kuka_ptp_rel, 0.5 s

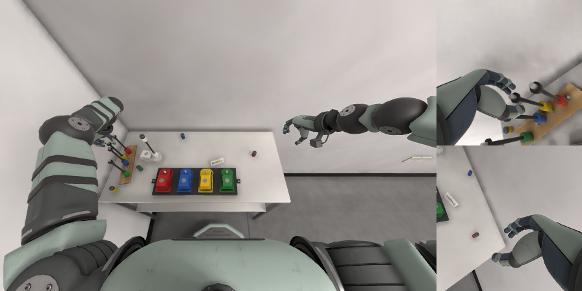R joints 169 48 6 126 24 -7 -53, 450 -270 1131, 0 0 -100, 91 42 0, 43, tips 13 11 104, 20 67 106, 6 67 105, -8 34 55. L joints 100 30 26 45 69 -13 27, 530 536 972, -1 0 -100, 17 -98 0, 33, tips 12 -16 105, 20 -62 106, 5 -62 105, -8 -34 56. Torso joints 835. Base. Head 0 56. Camera 126 0 1556, 56 0 -83, 0 -100 0

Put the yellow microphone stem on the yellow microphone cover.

R: PTP_REL {A1 0.05, A2 -0.01, A3 0.01, A4 0.05, A5 0.02, A6 0.01, A7 0.04}
R: GRIP(43.7)
L: PTP_REL {A1 0.08, A2 0.31, A3 0.12, A4 0.62, A5 -0.14, A6 0.41, A7 0.31}
L: GRIP(32.8)
